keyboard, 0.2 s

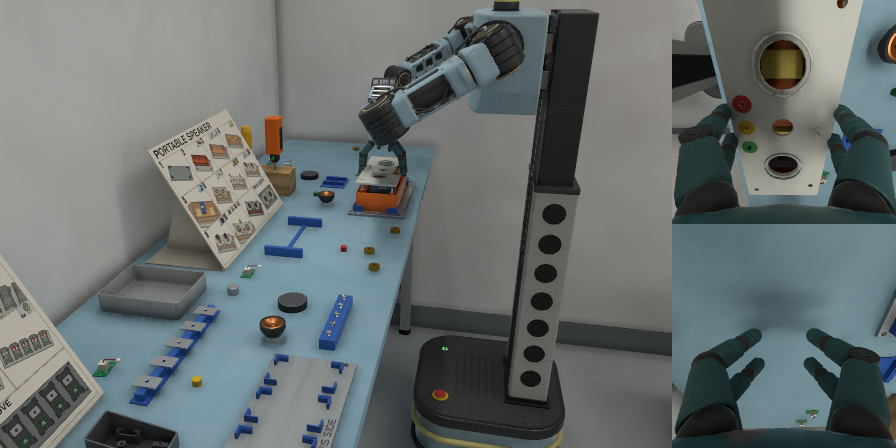R 166 518 1931, -13 99 3, -27 0 -96, 46, tips 19 -31 131, 19 31 131, -19 31 131, -19 -31 131. L 129 506 1619, 0 100 1, -97 0 23, 103, tips 19 58 132, 19 -61 132, -19 -61 132, -19 59 132. Base. Camera 597, 0 39 92, 100 1 0

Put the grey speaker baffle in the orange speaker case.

L> f7 x15
